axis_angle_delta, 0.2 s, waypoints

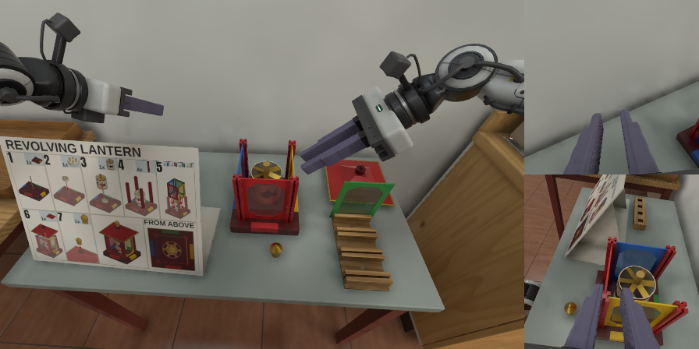R 481 -92 238, 4 73 -68, 100 -5 0, 24. L 616 254 277, 74 -28 -62, -36 -93 0, 24. Base. Head 0 47. Camera 150 0 551, 69 0 -73, 0 -100 0

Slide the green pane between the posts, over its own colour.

right position: 0.4 -5.4 -1.2; rotation: 0.18 0.23 0.96 0.3
left position: 0.0 0.0 0.0
base: 0.0 0.0 0.0
head: -0.1 0.0
